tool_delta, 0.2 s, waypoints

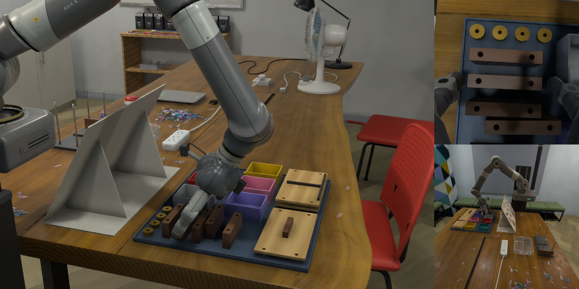R -61 560 1026, -48 86 15, 30 0 95, 116, tips 0 -71 176, 30 125 157, 0 68 178, -30 125 157. Base. Camera 609, 0 35 94, 100 0 0

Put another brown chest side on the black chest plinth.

R500500499499499501498t500502500i500501499m500498500r500501499 B500500499
